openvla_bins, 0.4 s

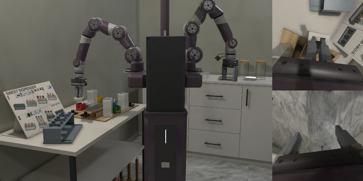R 590 -75 1935, 1 98 19, -37 -17 91, 94. L -378 39 2031, -2 99 10, -99 -3 15, 13. Base. Camera 592, -1 -98 -19

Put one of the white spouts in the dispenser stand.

128 128 128 128 128 128 255 116 127 56 128 120 125 58 128 128 128
